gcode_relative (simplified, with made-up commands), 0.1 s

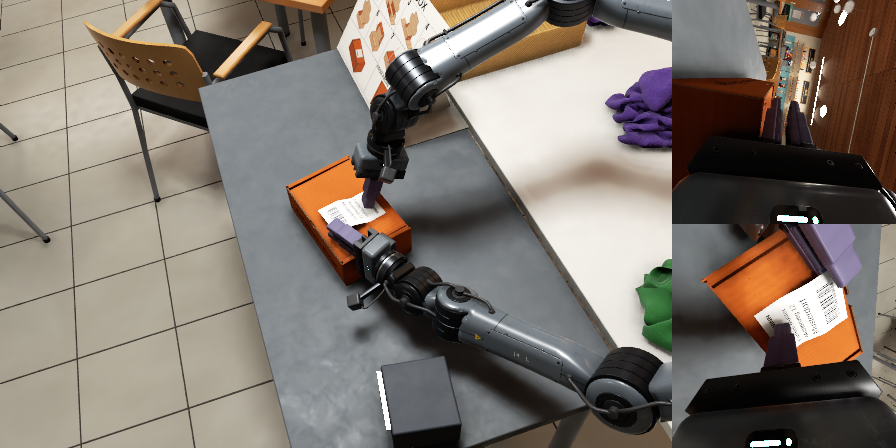R 689 -199 92, 27 21 -94, 90 29 32, 0. L 741 -117 98, 80 -60 0, 0 0 100, 12. Base. Camera 527 587 1052, 18 -59 -79, -98 -15 -11

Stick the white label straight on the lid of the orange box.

T1 G91 G1 X0.0 Y0.0 Z0.0 A0.0 B0.0 C0.0 S0.1
T2 G91 G1 X5.9 Y4.4 Z-0.2 A0.0 B0.0 C0.0 S13.0
